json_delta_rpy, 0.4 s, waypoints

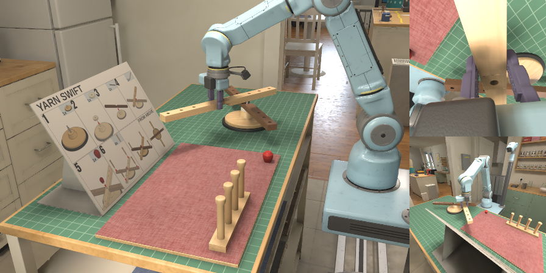R 529 80 136, 0 1 -100, 82 -57 0, 32. Base. Camera 152 1213 551, 32 -86 -40, -94 -34 -2

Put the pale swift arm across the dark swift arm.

{"arm": {"position": {"x": -19.2, "y": -149.4, "z": -4.5}, "rotation": {"roll": -0.5, "pitch": 0.1, "yaw": -16.8}, "grip": 0.00}, "base": {"forward": 0.0, "left": 0.1, "turn_left": 0.0}}
